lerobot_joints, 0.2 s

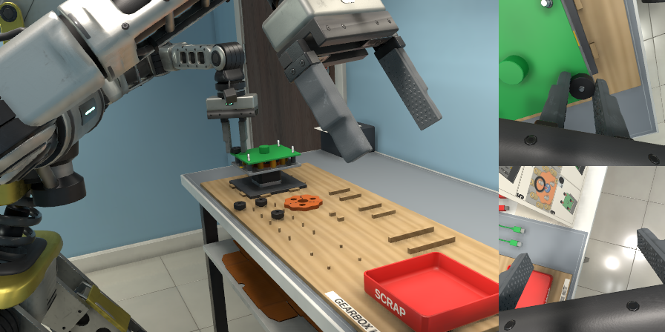R joints 126 70 -96 88 -110 102 -123, 470 -514 289, 37 -41 -83, -74 -67 0, 110. L joints 113 62 -105 120 102 -89 -51, 373 250 104, 0 0 -100, -96 29 0, 25. Torso joints 302. Base. Camera 328 -906 378, 6 96 -27, 99 -9 -8
{"right_j1.pos": 125.8, "right_j2.pos": 70.1, "right_j3.pos": -96.1, "right_j4.pos": 87.7, "right_j5.pos": -109.9, "right_j6.pos": 101.8, "right_j7.pos": -123.4, "right_grip.pos": 100, "left_j1.pos": 113.0, "left_j2.pos": 62.4, "left_j3.pos": -105.2, "left_j4.pos": 119.7, "left_j5.pos": 101.5, "left_j6.pos": -89.4, "left_j7.pos": -51.2, "left_grip.pos": 22, "t1.pos": 302.0, "forward.pos": 0.0, "left.pos": 0.0, "turn_left.pos": 0.0}

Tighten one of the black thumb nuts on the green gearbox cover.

{"right_j1.pos": 125.7, "right_j2.pos": 70.1, "right_j3.pos": -96.1, "right_j4.pos": 87.7, "right_j5.pos": -109.9, "right_j6.pos": 101.8, "right_j7.pos": -123.3, "right_grip.pos": 100, "left_j1.pos": 112.3, "left_j2.pos": 62.2, "left_j3.pos": -104.6, "left_j4.pos": 119.3, "left_j5.pos": 101.7, "left_j6.pos": -89.8, "left_j7.pos": -80.7, "left_grip.pos": 13, "t1.pos": 302.4, "forward.pos": 0.0, "left.pos": 0.0, "turn_left.pos": 0.0}
